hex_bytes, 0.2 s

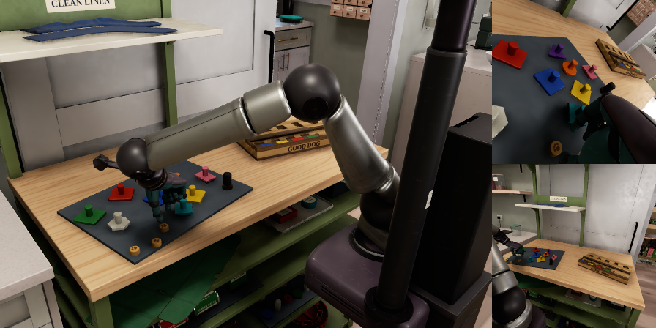R -186 561 850, 1 100 5, 24 -5 97, 17, tips 15 24 124, 15 70 126, 6 43 74, -10 40 66, -21 39 60. Base. Camera 625, 1 45 89, 100 -2 0

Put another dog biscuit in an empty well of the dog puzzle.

8037FD817800800800D21800800800800800800800800800800800800800800800800800800
